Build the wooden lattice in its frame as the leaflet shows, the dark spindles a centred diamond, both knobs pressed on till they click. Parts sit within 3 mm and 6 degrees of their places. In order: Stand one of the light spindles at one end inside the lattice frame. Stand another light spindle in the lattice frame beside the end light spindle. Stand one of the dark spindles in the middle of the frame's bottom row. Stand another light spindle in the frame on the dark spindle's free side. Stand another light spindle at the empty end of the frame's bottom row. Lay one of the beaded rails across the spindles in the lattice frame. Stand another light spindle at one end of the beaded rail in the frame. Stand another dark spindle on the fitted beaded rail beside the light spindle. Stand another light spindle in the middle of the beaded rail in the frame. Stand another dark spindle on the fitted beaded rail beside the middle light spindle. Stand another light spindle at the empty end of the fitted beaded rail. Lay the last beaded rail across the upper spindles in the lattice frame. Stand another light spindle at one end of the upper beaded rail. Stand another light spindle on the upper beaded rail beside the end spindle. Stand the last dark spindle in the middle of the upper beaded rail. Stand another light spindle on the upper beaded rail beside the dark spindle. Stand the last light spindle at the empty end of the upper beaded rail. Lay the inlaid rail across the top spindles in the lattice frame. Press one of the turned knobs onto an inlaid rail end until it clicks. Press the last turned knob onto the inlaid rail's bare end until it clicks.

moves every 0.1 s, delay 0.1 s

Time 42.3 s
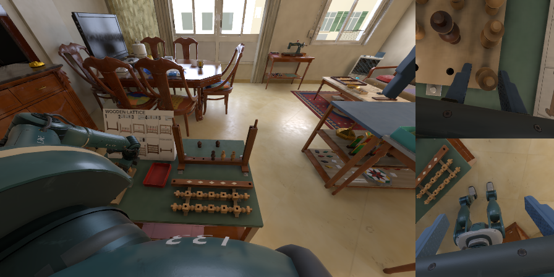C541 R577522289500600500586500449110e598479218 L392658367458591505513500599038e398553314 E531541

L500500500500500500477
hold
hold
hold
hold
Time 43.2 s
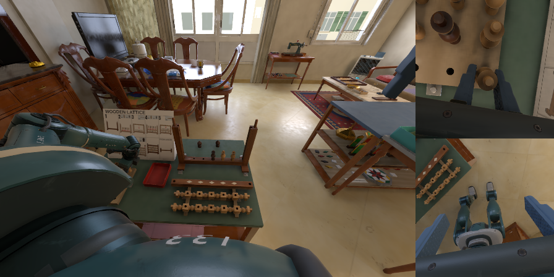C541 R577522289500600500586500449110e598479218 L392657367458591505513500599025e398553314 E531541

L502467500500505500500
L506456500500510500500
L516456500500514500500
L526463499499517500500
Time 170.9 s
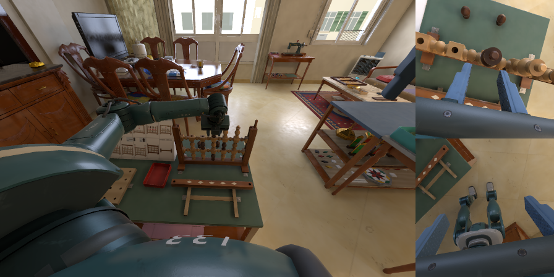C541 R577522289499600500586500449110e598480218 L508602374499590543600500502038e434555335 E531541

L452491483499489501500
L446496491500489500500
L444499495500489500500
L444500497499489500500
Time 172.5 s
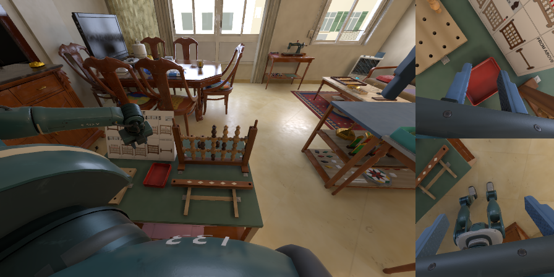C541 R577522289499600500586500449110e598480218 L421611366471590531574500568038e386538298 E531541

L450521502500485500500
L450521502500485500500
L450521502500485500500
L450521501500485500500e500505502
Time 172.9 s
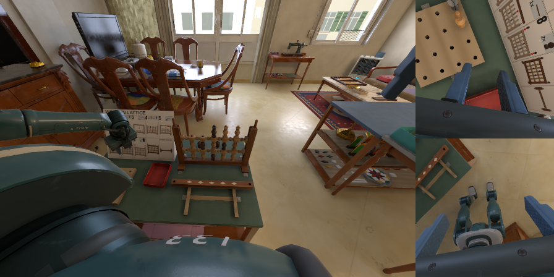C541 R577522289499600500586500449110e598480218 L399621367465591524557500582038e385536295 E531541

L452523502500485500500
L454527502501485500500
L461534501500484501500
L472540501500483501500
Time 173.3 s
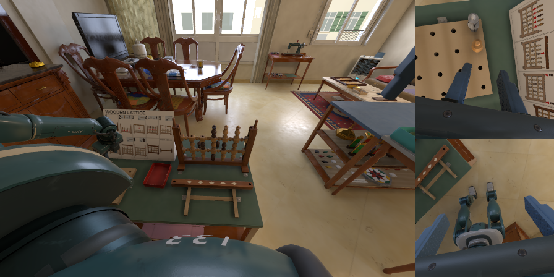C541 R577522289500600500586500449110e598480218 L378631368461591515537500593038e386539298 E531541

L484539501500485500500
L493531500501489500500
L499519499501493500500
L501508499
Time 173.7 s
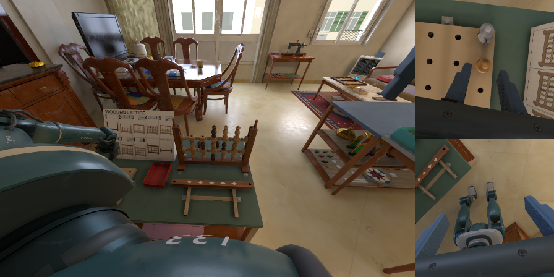C541 R577522289500600500586500449110e598480217 L369647368458591506516500599038e392547306 E531541

hold
hold
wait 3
L501500501
hold
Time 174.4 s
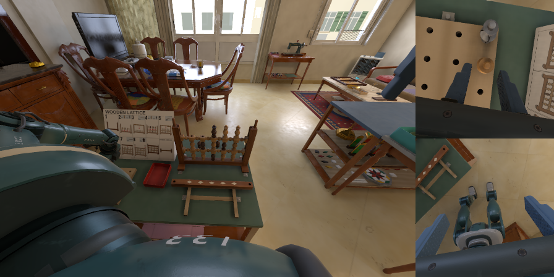C541 R577522289500600500586500449110e598480218 L370649367458591506513500599038e392548308 E531541

L501500500
hold
hold
L498505500
L495510500
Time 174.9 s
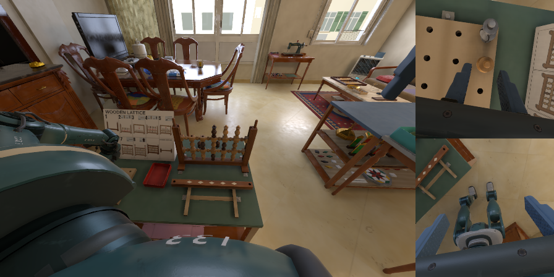C541 R577522289500600500586500449110e598480218 L370649368458591506513500599038e392548308 E531541

L493516500
L491519501
L492517501
L494513501
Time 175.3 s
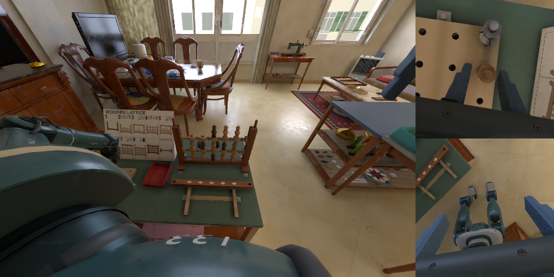C541 R577522289500600500586500449110e598480218 L367655368458591506513500599038e395553310 E531541

hold
hold
L500500500
L500500500500500500477
hold
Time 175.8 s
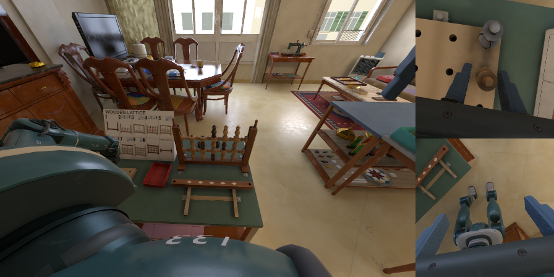C541 R577522289500600500586500449110e598480218 L366658368458591506513500599038e396555311 E531541

hold
hold
L500498500
L500491500
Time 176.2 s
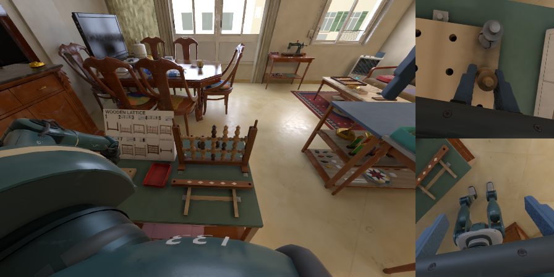C541 R577522289500600500586500449110e598480218 L366658368458591506513500599025e396555311 E531541

L501480500
L502464500500504500500
L506453499499508500500
L516450499499512500500
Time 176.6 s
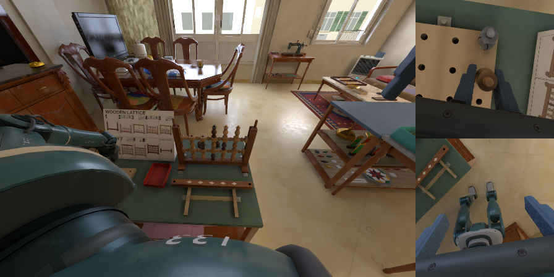C541 R577522289500600500586500449110e598480218 L366650368458591507516500599025e393549308 E531541

L528454499500514500500
L539464499500514500500
L547473498499514500500
L553480498499514500500e496498494
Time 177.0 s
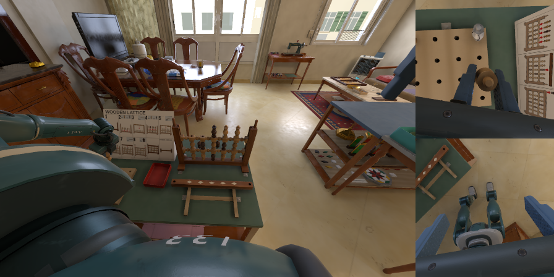C541 R577522289500600500586500449110e598480218 L374632368460590514532500595025e386538298 E531541

L555483498500513500500
L555484499500512500500
L554485498499512500500
L555485498500513499500
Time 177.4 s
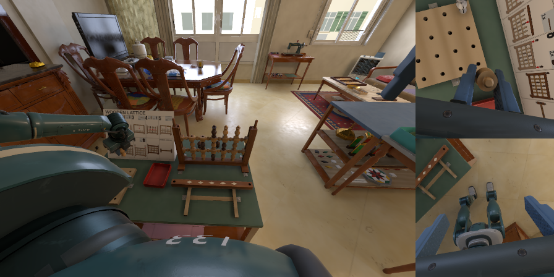C541 R577522289500600500586500449110e598480218 L400622367463590522552500586025e385538297 E531541

L555485498500513499500
L554484498500513500500
L554484498500513500500
L555485498499512500500
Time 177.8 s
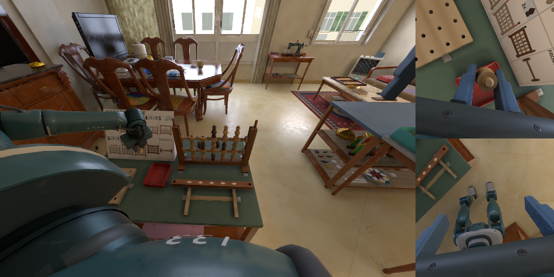C541 R577522289500600500586500449110e598480218 L423615366469591529567500574025e388540301 E531541

L555485499499512500500
L555485500500513500500
L555486501500513500500
L556487502500513500500e528508529
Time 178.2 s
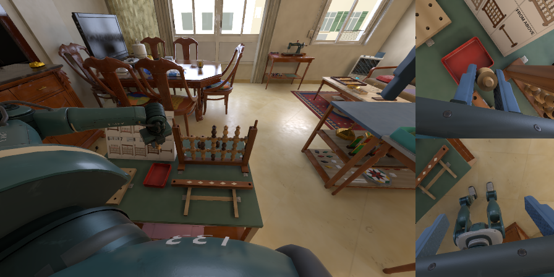C541 R577522289500600500586500449110e598480218 L444609365473591533578500562025e395546311 E531541

L556487503500513500500e532506529
L555487505500513500500e534508527
L556489506500514499500
L556491509500515499500
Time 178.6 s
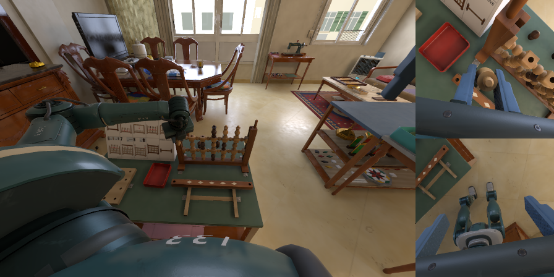C541 R577522289500600500586500449110e598480218 L471602366481591538590501544025e409550324 E531541

L553493514500515500500
L541500527500516500500
L527506538500516499500
L512509536500512499500
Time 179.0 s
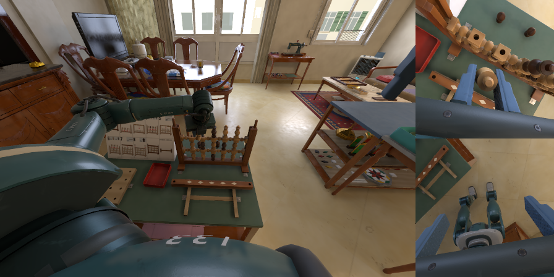C541 R577522289500600500586500449110e598480218 L492600373490591541597501523025e424552332 E531541

L502508527501508499500
L499505514501504500500
hold
hold
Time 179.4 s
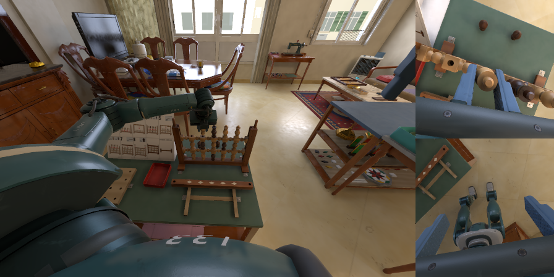C541 R577522289500600500586500449110e598480218 L496603385496591542600500510025e427553333 E531541

hold
hold
L499500500
hold
hold
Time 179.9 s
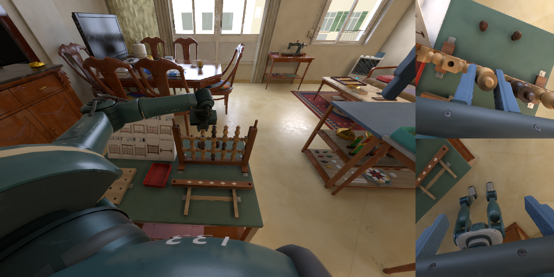C541 R577522289500600500586500449110e598480218 L495603385496591542600500510025e427553333 E531541

hold
L500501500
L499503499
L499505499
L500506500
L500506500
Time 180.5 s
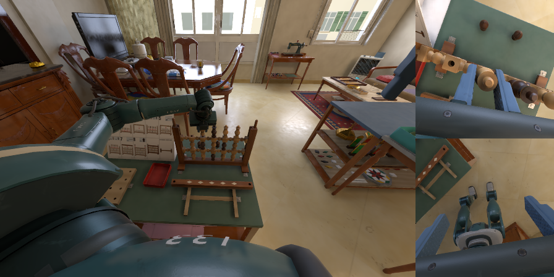C541 R577522289500600500586500449110e598480218 L495604384496591542600500510025e427553333 E531541

L500506500
L500506500
L500506500
L500504500
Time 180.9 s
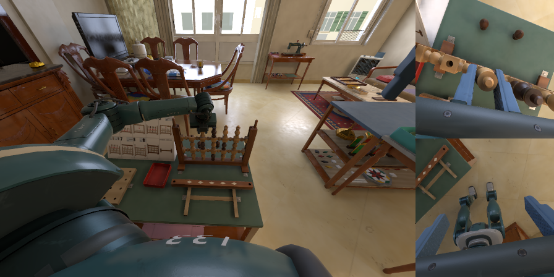C541 R577522289500600500586500449110e598480218 L495607385496591542600500510025e427554333 E531541

hold
hold
L500502500499500500513
hold
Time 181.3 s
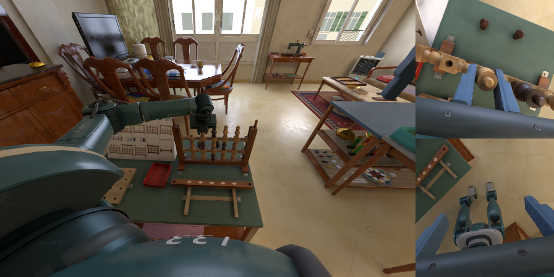C541 R577522289500600500586500449110e598480218 L495607385496591542600500510025e427554333 E531541

hold
hold
L500498498
L501495492501499500500
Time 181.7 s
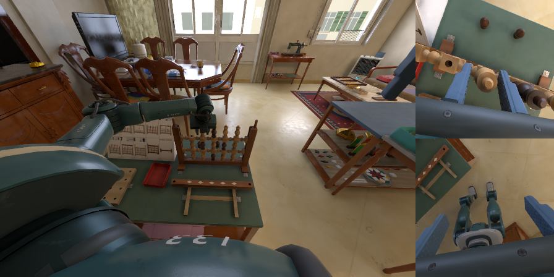C541 R577522289500600500586500449110e598480218 L495608384496591542600500510038e427555333 E531541

L501490483501497500500
L498483470500494500500
L492479461500492500500
L475483467500490500500
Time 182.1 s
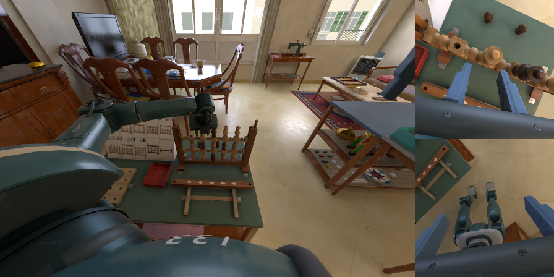C541 R577522289499600500586500449110e598480218 L495604377494591542599500514038e426553332 E531541

L457490478500489500500
L446497486499490500500
L443502490499490500500
L443504491499489500500
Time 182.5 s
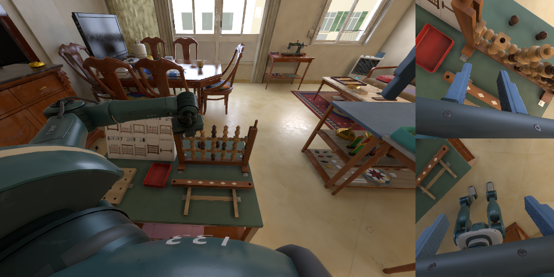C541 R577522289499600500586500449110e598480218 L477599366488591540595500530038e412550326 E531541

L444506490500489501500
L445507489500489501500
L445509488500489500500
L446511487500489500500
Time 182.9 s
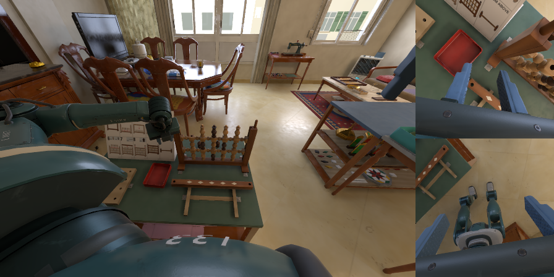C541 R577522289499600500586500449110e598480218 L453601362481591538589500545038e396545312 E531541

L447513485500488500500
L448515484499487500500
L448516483499487500500
L449516483500488501500e487485468
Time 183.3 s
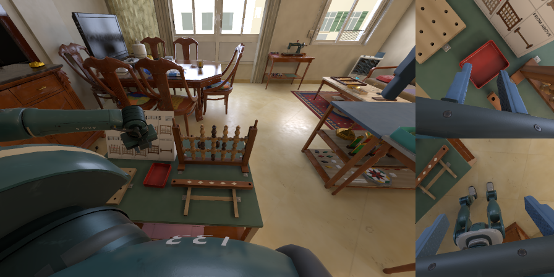C541 R577522289499600500586500449110e598480218 L433607356476591534581500558038e385537296 E531541

L449517483500488501500e489488469
L450517483500487500500
L450517482500487500500
L449517481500487500500
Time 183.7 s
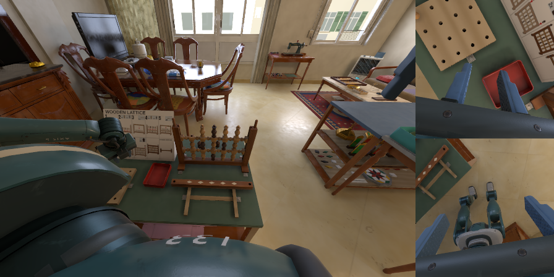C541 R577522289499600500586500449110e598480218 L408615348469591528567500574038e381531283 E531541

L449517482500487500500
L450517482500487500500e498494484
L450518482500487500500e498497486
L450518482500487500500
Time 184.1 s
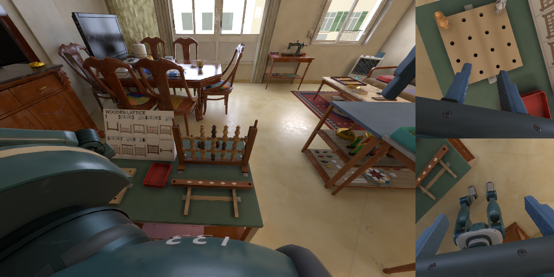C541 R577522289499600500586500449110e598480218 L389622341464591522554500584038e379527275 E531541

L450518482500487500500
L451520482500487500500
L454525483500486500500
L465535487500485500500e500516516
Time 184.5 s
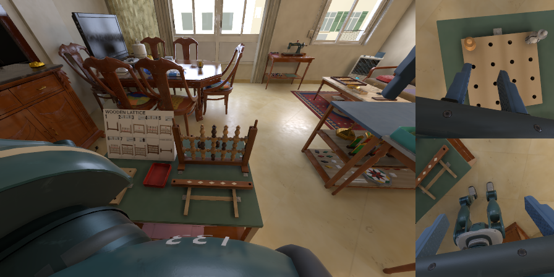C541 R577522289499600500586500449110e598480218 L365631332461591514534500594038e379526273 E531541

L475541491500485501500
L487536495500488501500
L496525498500492500500
L500513500
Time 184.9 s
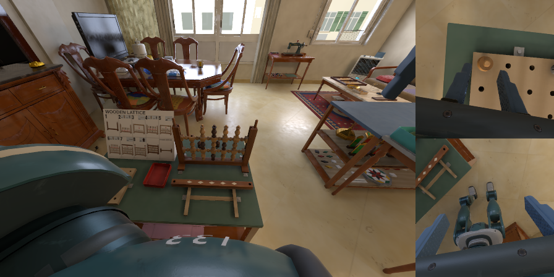C541 R577522289500600500586500449110e598480217 L355647329458591506515500599038e380533282 E531541

hold
hold
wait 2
L498504500
L495509500
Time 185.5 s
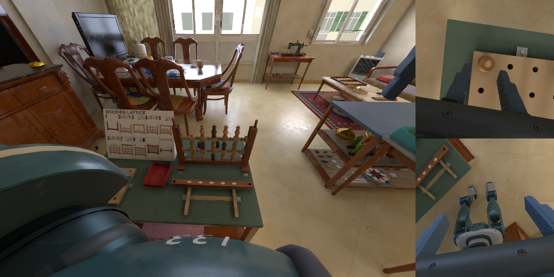C541 R577522289500600500586500449110e598479218 L355649329458591506514500599038e381535285 E531541

L492515501
L490519502
L491517502e509509521
L494511502500500501500e507506516
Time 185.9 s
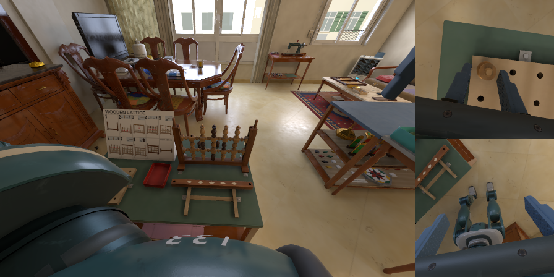C541 R577522289500600500586500449110e598479218 L352654329458591506514500599038e382538291 E531541

L497506500e504503508
hold
L500500500
L501500501500500500477
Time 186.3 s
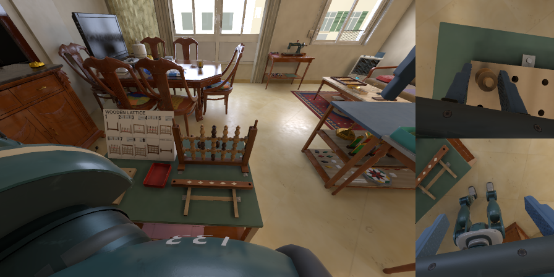C541 R577522289500600500586500449110e598480218 L351658330458590505513500599038e384540295 E531541

hold
L500500500
hold
hold
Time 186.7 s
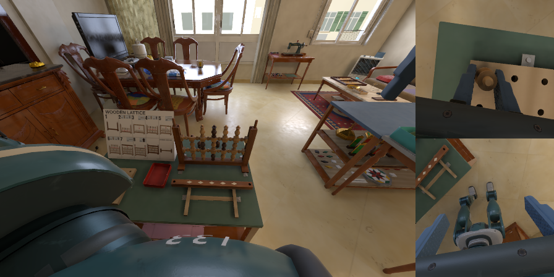C541 R577522289500600500586500449110e598480218 L351658330458590506514500599025e384540295 E531541

hold
L500498500
L500491500
L501480500
L502465500500503500500
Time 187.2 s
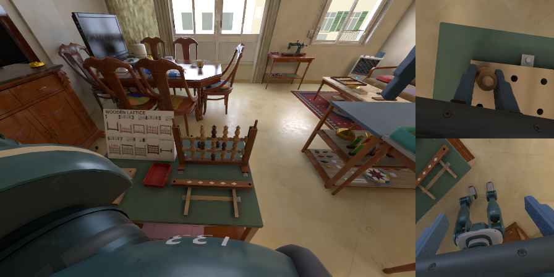C541 R577522289500600500586500449110e598480218 L351657330458590506514500599025e384539294 E531541

L505454502500506499500
L515452505500509499500
L526456509500511500500
L537465513500512500500e498487479
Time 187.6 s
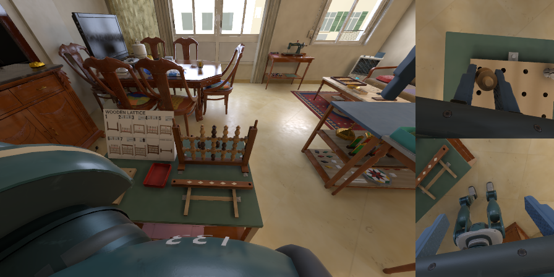C541 R577522289500600500586500449110e598480218 L354639331459591509521500598025e380529280 E531541

L544475515500512500500
L549482517500511500500
L551486517499510500500
L552488518500510500500
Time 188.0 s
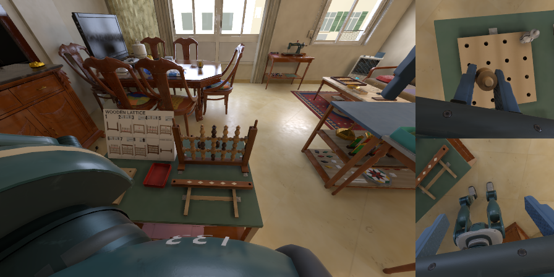C541 R577522289500600500586500449110e598480218 L372627337461591516537500593025e380524275 E531541

L552488518500510500500
L552488517500510500500e501512515
L551488517500510500500e501514516
L551487518500510500500
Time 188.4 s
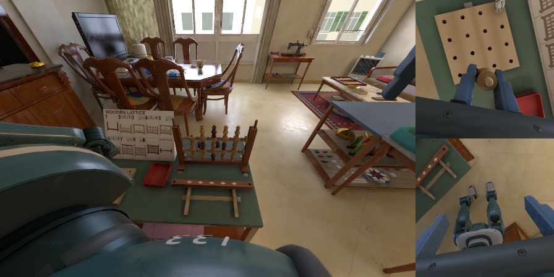C541 R577522289500600500586500449110e598480218 L394621344463591521551500586025e380527280 E531541

L551488517500510500500
L552488517500510500500
L551487517500510500500
L552487517500510500500
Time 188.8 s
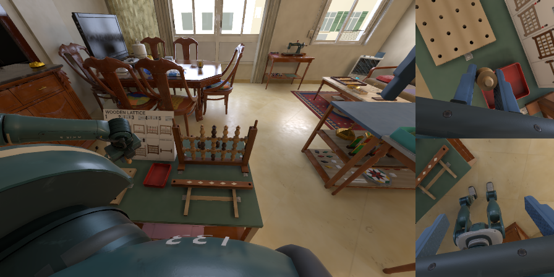C541 R577522289500600500586500449110e598480218 L416616351467590527563500578025e383534291 E531541

L552487517500510500500
L551488516500510500500
L551487516500510499500
L552487516500510499500
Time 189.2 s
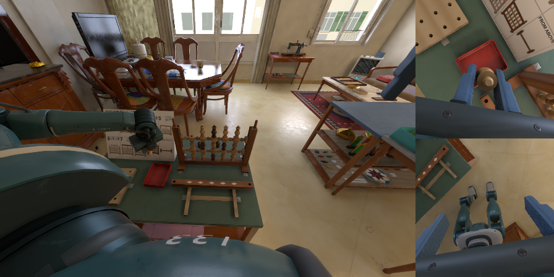C541 R577522289500600500586500449110e598480218 L438610358471590531574500567025e390542305 E531541

L552487516500510500500
L552487515500511500500
L552487514500511500500e536508530
L552487515500511500500
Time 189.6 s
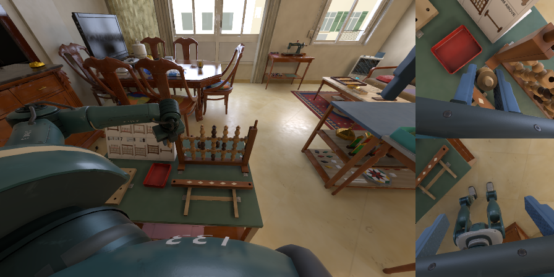C541 R577522289500600500586500449110e598480218 L461604365477591535583500555025e403550319 E531541

L549489519500512500500
L535498530500513500500
L519505540501513499500
L504509536501510499500
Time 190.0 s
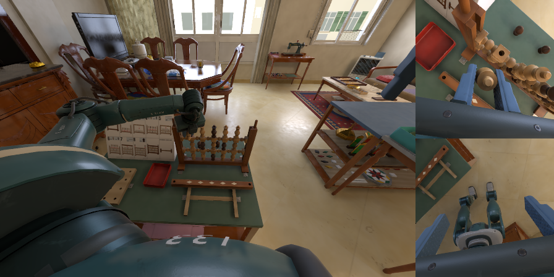C541 R577522289500600500586500449110e598480218 L480600374482591538592501540025e418552329 E531541

L497508525500506499500
L496505512500503500500
L498501504
hold
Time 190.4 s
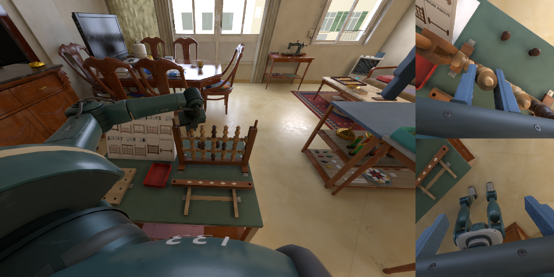C541 R577522289500600500586500449110e598480218 L481603385487591540595500530025e420553330 E531541

L499500500
hold
L499502500
L499504499
L499505499
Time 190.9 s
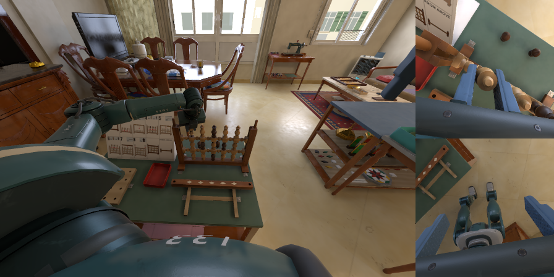C541 R577522289500600500586500449110e598480218 L481603385487591540595500530025e420553330 E531541

L500505500
L500506500
L500506500
L500507500
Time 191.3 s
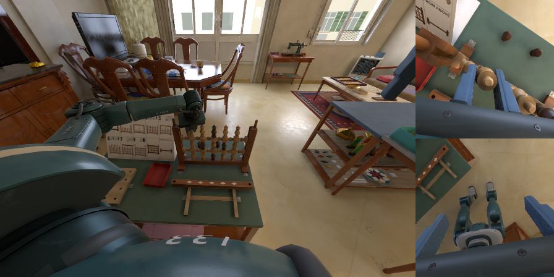C541 R577522289500600500586500449110e598480218 L481605385487591540595500530025e420553330 E531541

L500507501
hold
hold
hold
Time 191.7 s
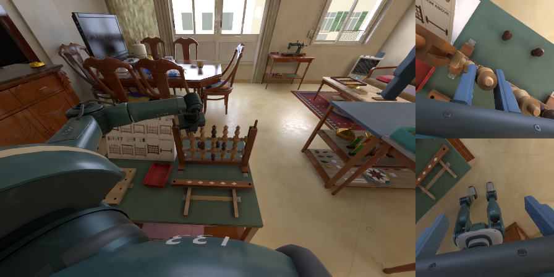C541 R577522289500600500586500449110e598480218 L481607385487591540595500530025e420554330 E531541

L500502500500500500513
hold
hold
L500499500
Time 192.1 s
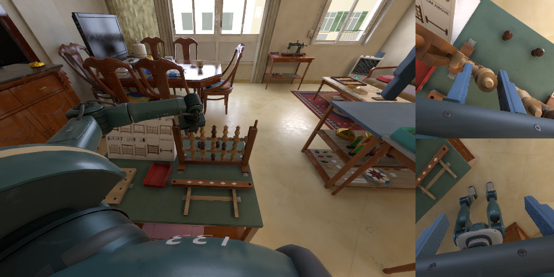C541 R577522289500600500586500449110e598480218 L481608385487591540595500530038e420554330 E531541

L500499499
L501498496499497499500
L502496492497493498500
L504492487495489497500
L505490482494485497500
